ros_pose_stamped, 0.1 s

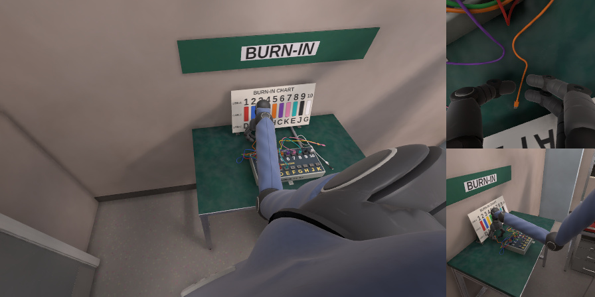R 691 -695 19, 2 1 -100, 82 57 2, 16, tips 0 -20 159, 15 19 160, -15 19 160. Base. Head -35 50. Camera 119 -52 954, 52 -36 -77, -57 -82 0
pose: {position: {x: 0.6915, y: -0.6953, z: 0.0187}, orientation: {x: 0.463, y: 0.886, z: 0.010, w: 0.005}}
gripper: {position: 0.0163}
thumb: {thumb_x: 0.0000, thumb_y: -0.0200, thumb_z: 0.1588}
index: {index_x: 0.0152, index_y: 0.0188, index_z: 0.1601}
middle: {middle_x: -0.0152, middle_y: 0.0188, middle_z: 0.1601}
base: {forward: 0.0000, left: 0.0000, turn_left: 0.000}
head: {pan: -0.610, tilt: 0.874}

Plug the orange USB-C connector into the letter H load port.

pose: {position: {x: 0.6913, y: -0.6942, z: 0.0127}, orientation: {x: 0.471, y: 0.882, z: 0.010, w: 0.005}}
gripper: {position: 0.0165}
thumb: {thumb_x: 0.0000, thumb_y: -0.0210, thumb_z: 0.1582}
index: {index_x: 0.0152, index_y: 0.0187, index_z: 0.1601}
middle: {middle_x: -0.0152, middle_y: 0.0186, middle_z: 0.1602}
head: {pan: -0.607, tilt: 0.873}
